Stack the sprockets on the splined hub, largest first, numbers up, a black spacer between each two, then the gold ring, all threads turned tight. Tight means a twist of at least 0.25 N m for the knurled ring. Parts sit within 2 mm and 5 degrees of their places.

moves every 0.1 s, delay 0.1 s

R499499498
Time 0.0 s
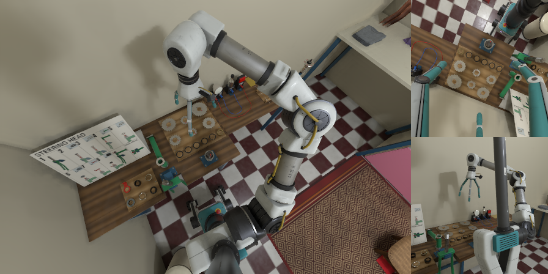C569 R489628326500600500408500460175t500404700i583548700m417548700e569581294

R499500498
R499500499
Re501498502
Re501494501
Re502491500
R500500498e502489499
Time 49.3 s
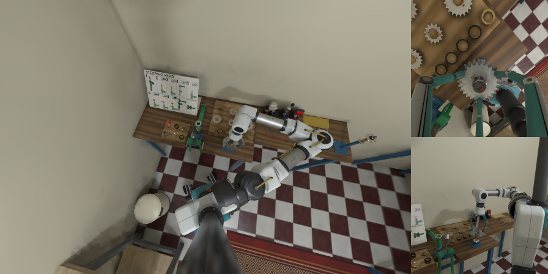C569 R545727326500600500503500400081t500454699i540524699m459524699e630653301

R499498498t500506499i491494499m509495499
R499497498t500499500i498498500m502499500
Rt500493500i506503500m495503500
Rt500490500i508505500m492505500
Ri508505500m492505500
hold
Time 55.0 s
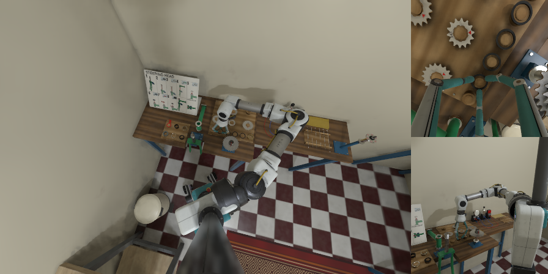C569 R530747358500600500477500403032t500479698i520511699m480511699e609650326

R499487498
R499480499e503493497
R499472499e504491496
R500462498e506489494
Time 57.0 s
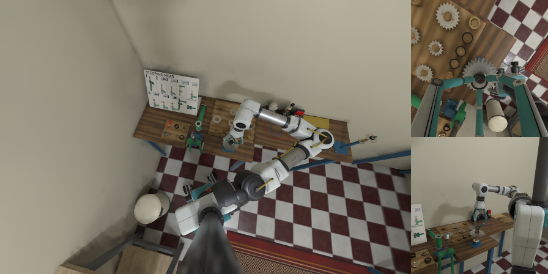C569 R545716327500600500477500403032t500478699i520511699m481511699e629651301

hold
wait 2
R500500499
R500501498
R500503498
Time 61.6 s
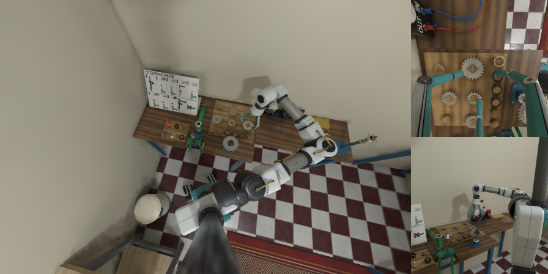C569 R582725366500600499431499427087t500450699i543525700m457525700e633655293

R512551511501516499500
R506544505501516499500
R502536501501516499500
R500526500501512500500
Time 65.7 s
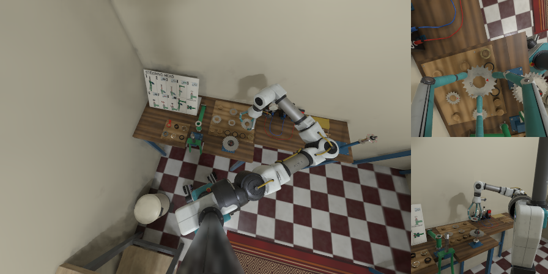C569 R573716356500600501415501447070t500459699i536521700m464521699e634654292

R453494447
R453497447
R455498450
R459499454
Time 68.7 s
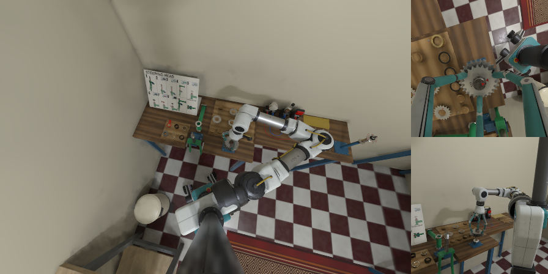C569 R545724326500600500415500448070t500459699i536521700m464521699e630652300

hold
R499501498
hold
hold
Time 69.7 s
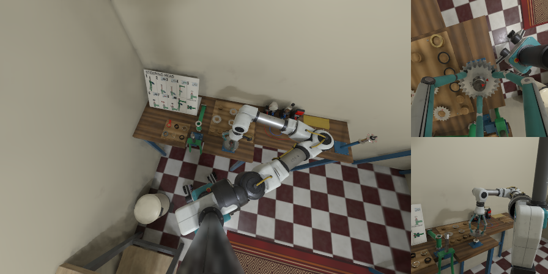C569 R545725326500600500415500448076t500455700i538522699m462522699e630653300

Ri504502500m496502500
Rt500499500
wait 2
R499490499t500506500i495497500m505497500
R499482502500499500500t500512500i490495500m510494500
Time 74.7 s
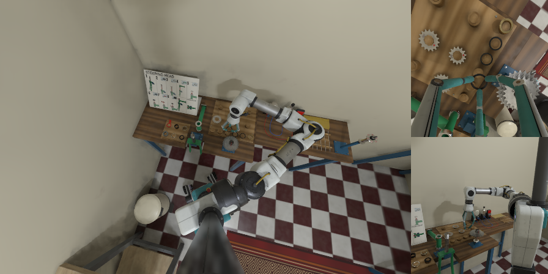C569 R544725352500600500477500403032t500478699i519511699m481511699e623652311

R501462464
R501473455
R502484450
R502492450
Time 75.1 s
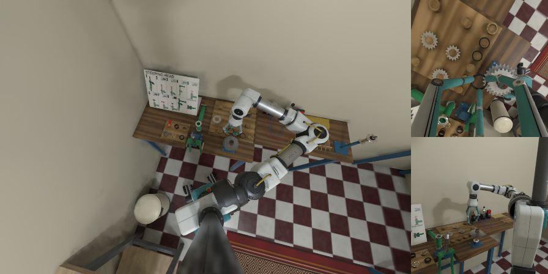C569 R545714342500600500477500403032t500478699i519511699m481511699e625650308

R501499456
R501503463
R500506473
R500508481
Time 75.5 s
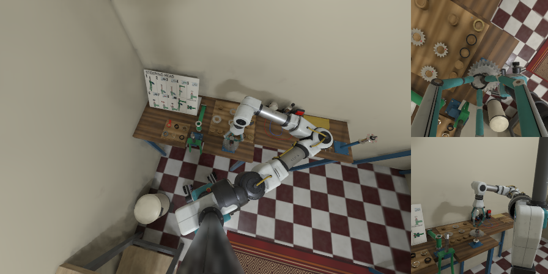C569 R545714329500600501477501403032t500478699i519511699m481511699e629651303

R499508489
R499506494
hold
R500501498
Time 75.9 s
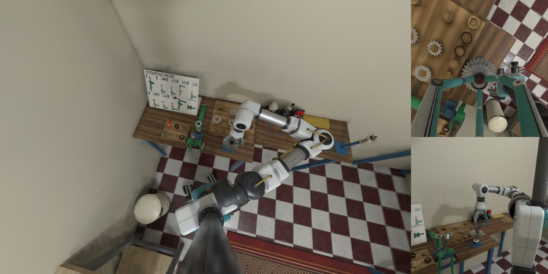C569 R545716326500600500477500403032t500478699i519511699m481511699e629652301

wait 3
R499499499
R499500499
R499502499
R500504499
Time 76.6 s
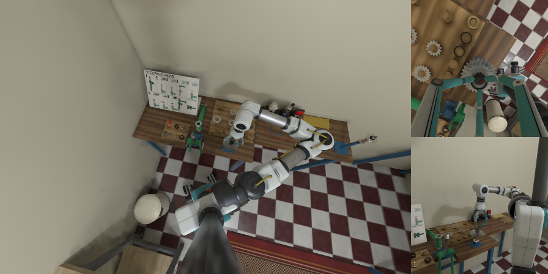C569 R545717326500600500477500403031t500478699i519511699m481511699e630652301

R500505499
R500506498
R499506498
R499506498
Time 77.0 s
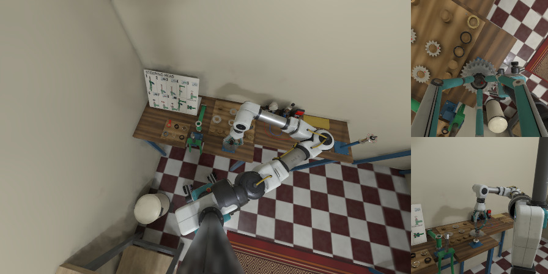C569 R546718326500600500477500403031t500478699i519511699m481511699e630652301

R499506499
R499506499
R499506499
R499505499
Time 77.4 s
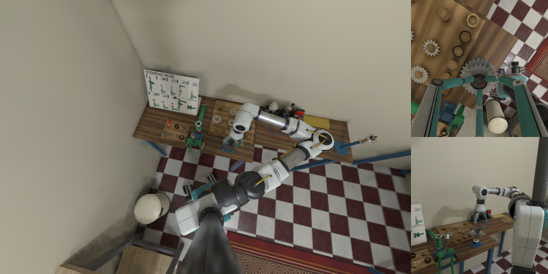C569 R545721326500600500477500403031t500478699i519511699m481511699e630652300

R499504499
hold
hold
hold
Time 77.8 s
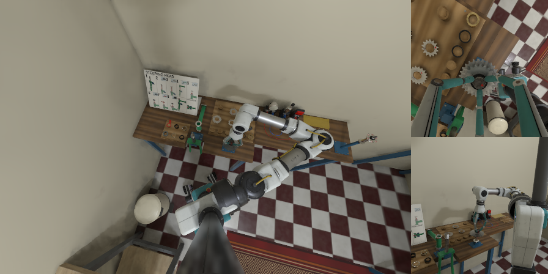C569 R545722326500600500477500403031t500478699i519511699m481511699e630652301

hold
Rt500501500m502498499
R500498499t500498500i501501500m499500500
Rt500494500i505503500m495502500
Rt500493501i506503501m494503501
R499498498
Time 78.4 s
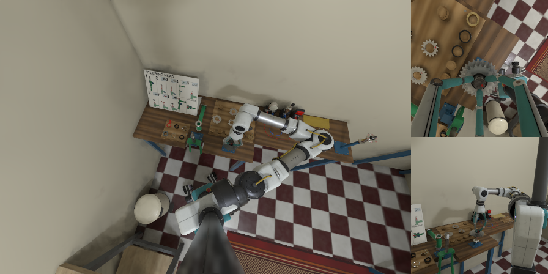C569 R546722326500600500477500403035t500476699i521512699m480512699e630652300

Ri502501500
hold
hold
R498491502t500498500i502501500m498501500
R496484507t500492500i507504500m493504500
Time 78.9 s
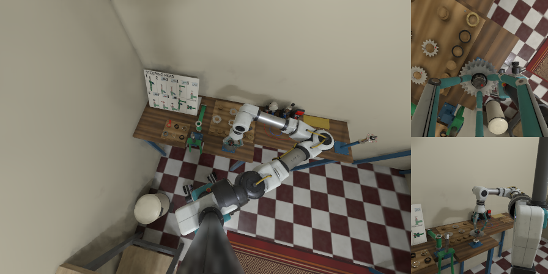C569 R545722326500600500477500403045t500471700i525514699m475514700e630652300

R493480516500498500500t500487500i511507500m489507500
R490482526500497500500t500488500i511507500m489506500
R485487537500495500500i507504500m493504500e485493524
R481491547500495500500e480492530
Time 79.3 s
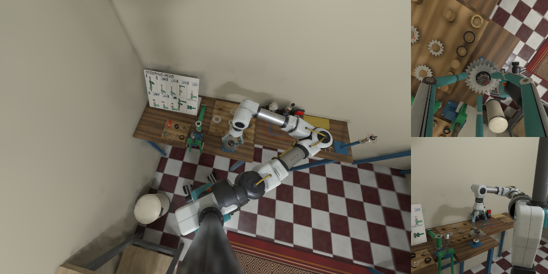C569 R544718330500600500478500402070t500458700i535521699m465520700e628652304

R479495554501494500500e476491533
R477497559501494500500
R477499561501494500500
R477500562501495500500
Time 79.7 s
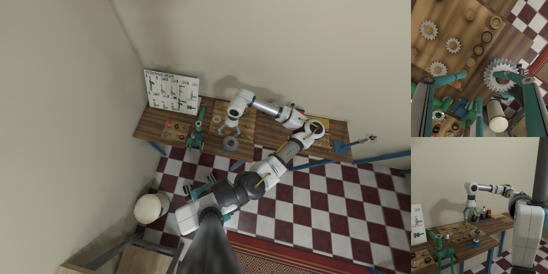C569 R538716345500600499484499401075t500456700i538522699m462522700e621649314

R477504561501495500500
R477509560501495500500
R478517557501494500500
R479526554501494500500e468503526
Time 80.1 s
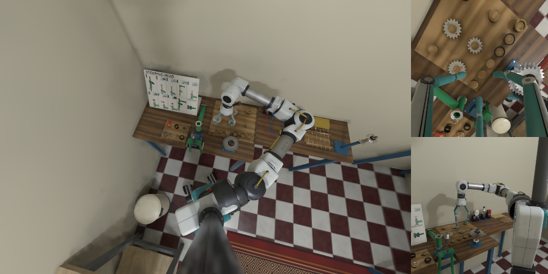C569 R532717364500600499490499401075t500456700i538522699m462522700e611647324

R482537546502494500500
R486546537502495500500
R490551526502495500500
R494552516501495500500
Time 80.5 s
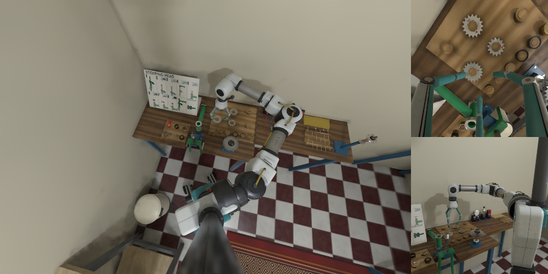C569 R526727380500600499496499400075t500456700i538522699m462522700e601649332

R497545507501494500500
R498537502501494500500
R499526500
R499518499
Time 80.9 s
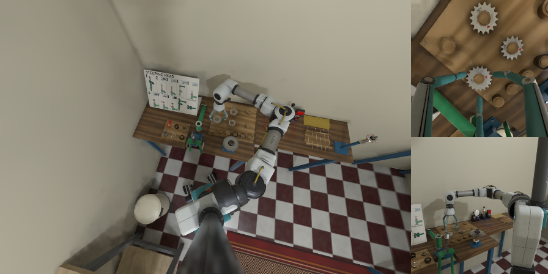C569 R525742384501600499502499400075t500456700i538522699m462522700e597654335

R500511499
hold
R500502499
hold
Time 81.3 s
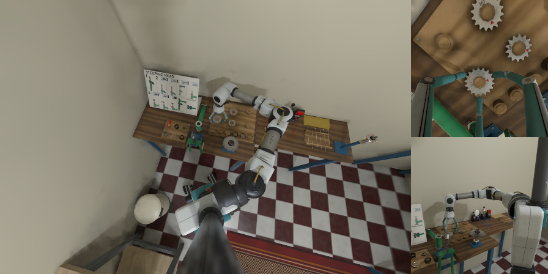C569 R525747384500600500504500400075t500456700i538522699m462522700e597656335

hold
hold
Rt500503500i498499500m503499500
Rt500505500i496498500m505497500
Rt500505500i496498500
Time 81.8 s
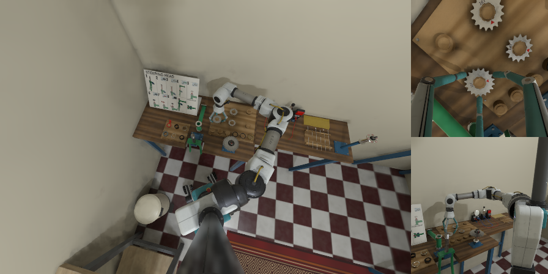C569 R525747384500600500504500400073t500458700i537522699m463521700e597656335

Rt500505500i496498500m500499500
Rt500501500i499499500m501499500
Rt500505499i494496499m508496499
Rt500507499i491495499m511494498
hold
Rt500507499i491495499m509495499
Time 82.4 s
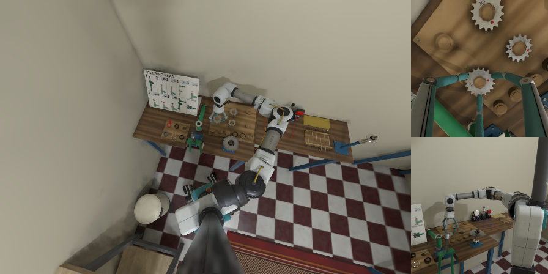C569 R525747384500600500504500400060t500464699i532518699m469518699e597656335

Rt500507499i490495498m510494498
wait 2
R500498499
R500496499
R500492499
R499487498500501500500
R499479498500506500500
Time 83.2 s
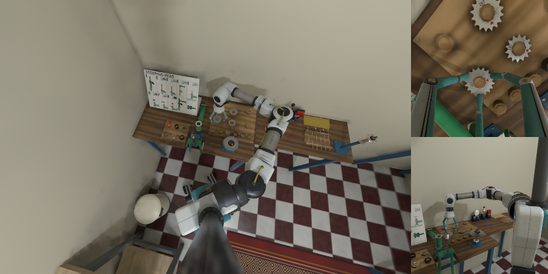C569 R525746384500600500504500400059t500465699i532518699m469518699e597656335

R499472498500512500500
R500462496500516500500e505486497
R501453492500518500500
R504445484500519500500
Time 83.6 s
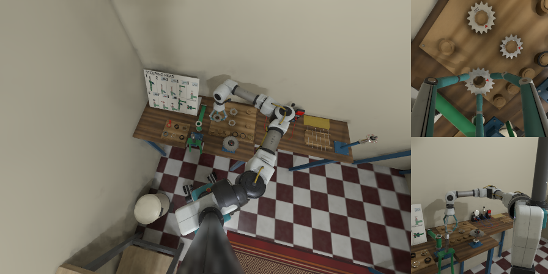C569 R525739384500600500494500400059t500465699i532518699m469518699e598654334

R508442474500520500500
R513447462500520500500
R517455451500520500500
R520466442500520500500
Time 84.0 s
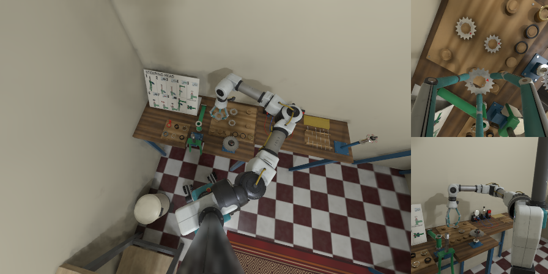C569 R527723378500600500474500403059t500465699i532518699m469518699e603648331

R522476437499520500500
R523486434499520499500
R524492432499519499500
R524496431499519499500
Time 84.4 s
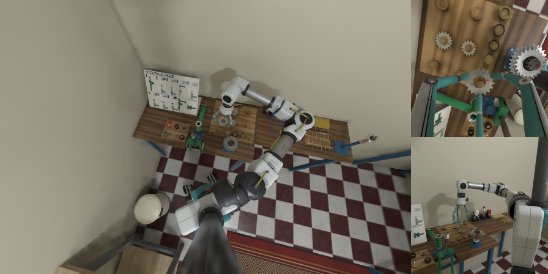C569 R533714360499600501454501411059t500465699i532518699m469518699e613647322

R523498432499519500500
R521499437499520500500
R519500445499520500500
R515501455499520500500
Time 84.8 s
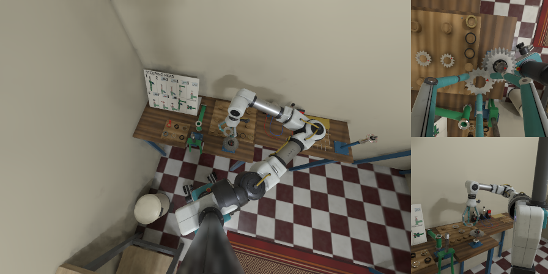C569 R540714340500600501437501422059t500465699i532518699m469518699e623650310

R512503464499520500500
R508506474499520500500
R505508483499519500500
R502508490
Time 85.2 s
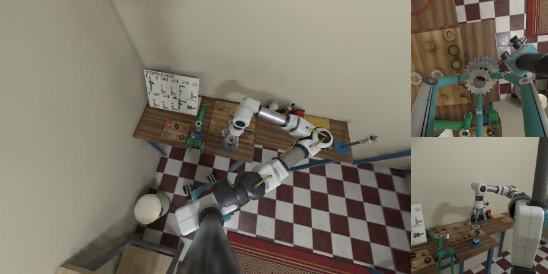C569 R545715328500600501422500438059t500465699i532518699m469518699e629651302

R501506495499508500500
R500503497
R500501498
hold
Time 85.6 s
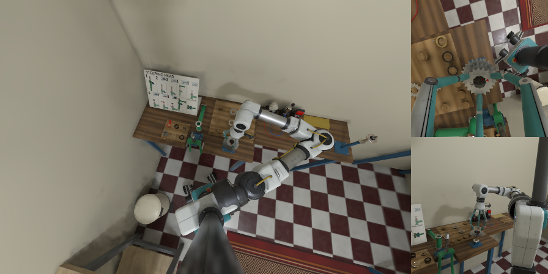C569 R545717326500600500415500447059t500465699i532518699m469518699e630652301

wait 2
R499500499
R499501499
R499502499
R499504499
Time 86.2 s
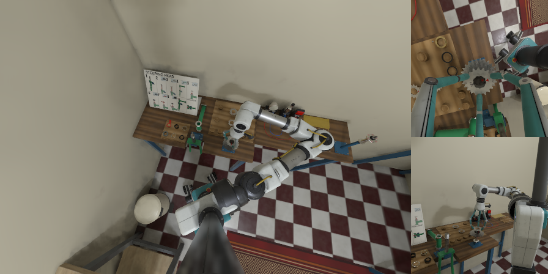C569 R545718326500600499415499448059t500465699i532518699m469518699e630652301

R499505499
R499505499
R499505499
R499505499
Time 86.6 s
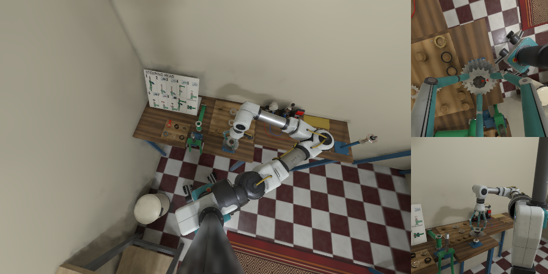C569 R545719326500600500415499448059t500465699i532518699m469518699e630652301

R499505498501499500500
R499505498
R499505498
R499506499
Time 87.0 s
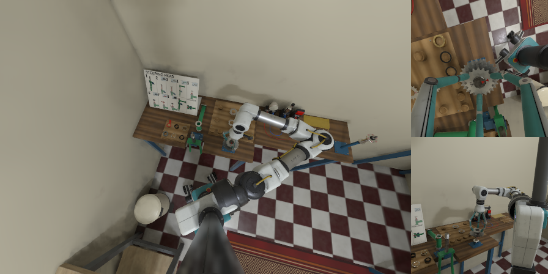C569 R545721326500600500415500447059t500465699i532518699m469518699e630652300

R499505499
R499505499
hold
R499502499
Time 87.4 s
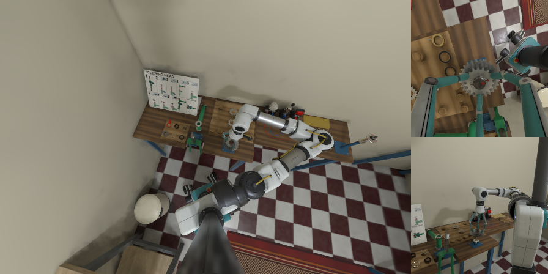C569 R545723326500600500415500447059t500465699i532518699m469518699e630652300

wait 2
R499499499
R499498499t500503499i494497499m506497499
Rt500496500i501501500m498501500
Rt500491500i506504500m493504500
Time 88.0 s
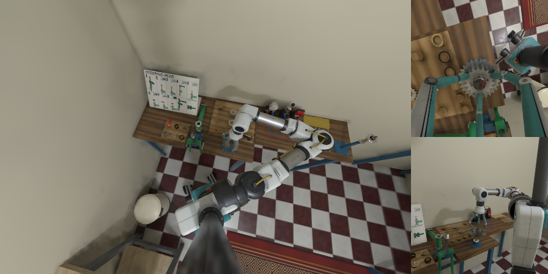C569 R545724326500600500415500447059t500465699i532518699m469518699e630652300

Rt500491500i507505500m492505500
Rt500495500
Ri502501500m498501500
hold
